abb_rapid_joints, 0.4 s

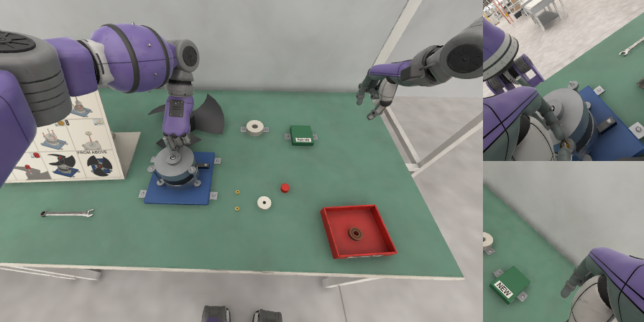R joints 86 64 -71 104 65 -61 29, 530 -268 202, 0 0 -100, 97 23 0, 22, tips 15 21 124, 15 73 126, 7 43 74, -10 40 66. L joints 99 26 -107 58 111 -101 -148, 474 207 90, 5 5 -100, 100 1 5, 5, tips 18 -31 106, 18 -58 108, 7 -45 63, -10 -43 56. Torso joints 503. Base. Head 4 55. Camera 115 5 536, 57 4 -82, 8 -100 0
T_ROB_R: MoveAbsJ [86.3,64.2,-70.6,104.3,65.2,-60.8,29.2], vmax, fine, tool0;
T_ROB_R: g_MoveTo 22.5;
T_ROB_R: Set_thumb [14.8,20.7,124.4];
T_ROB_R: Set_index [15.1,73.1,125.7];
T_ROB_R: Set_middle [6.7,43.3,73.9];
T_ROB_R: Set_ring [-9.8,39.9,65.8];
T_ROB_L: MoveAbsJ [99.0,25.9,-106.6,58.2,111.1,-100.7,-147.5], vmax, fine, tool0;
T_ROB_L: g_MoveTo 5.5;
T_ROB_L: Set_thumb [17.6,-30.7,106.2];
T_ROB_L: Set_index [18.4,-57.8,107.6];
T_ROB_L: Set_middle [6.8,-44.6,62.5];
T_ROB_L: Set_ring [-9.9,-43.3,55.7];
Set_torso [503.2];
Set_base [0.0,0.0,0.0];
Set_head [4.3,55.1];

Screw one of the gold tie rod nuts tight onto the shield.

T_ROB_R: MoveAbsJ [86.4,64.3,-70.5,104.4,65.2,-60.9,29.2], vmax, fine, tool0;
T_ROB_R: Set_thumb [14.9,20.5,124.4];
T_ROB_R: Set_index [15.1,72.2,125.7];
T_ROB_R: Set_middle [6.6,44.0,73.3];
T_ROB_R: Set_ring [-9.8,39.9,65.9];
T_ROB_L: MoveAbsJ [97.5,36.1,-102.8,61.5,124.6,-85.1,-110.8], vmax, fine, tool0;
T_ROB_L: Set_thumb [17.6,-32.1,106.2];
T_ROB_L: Set_index [17.8,-62.2,107.7];
T_ROB_L: Set_middle [6.3,-43.2,71.9];
T_ROB_L: Set_ring [-9.8,-41.0,64.9];
Set_base [0.0,-0.1,0.0];
